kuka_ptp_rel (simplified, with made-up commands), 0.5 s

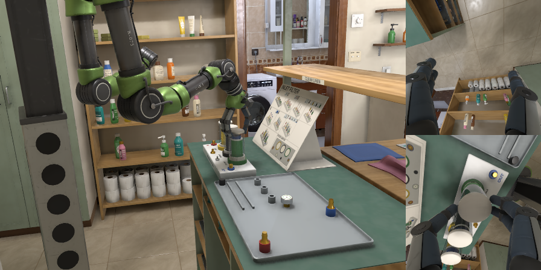R joints -17 2 105 -6 -70 -172, 514 -95 1010, -4 -1 -100, -99 -16 4, 57, tips 0 -37 145, 12 37 147, -12 37 147. L joints 32 -5 119 -41 -113 -83, 344 461 1051, 17 10 -98, -78 62 -7, 126, tips 0 75 145, 12 -74 147, -12 -74 147. Torso joints 806. Base. Camera -161 -1171 1345, 43 86 -26, 89 -46 -5

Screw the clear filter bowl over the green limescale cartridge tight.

R: PTP_REL {A1 -3.97, A2 2.28, A3 -2.75, A4 -19.72, A5 -9.45, A6 34.41}
R: GRIP(37.8)
R: SET_thumb({thumb_x 0.0, thumb_y 2.9, thumb_z 0.1})
R: SET_index({index_x 0.0, index_y -4.4, index_z 0.0})
R: SET_middle({middle_x 0.0, middle_y -5.2, middle_z 0.0})
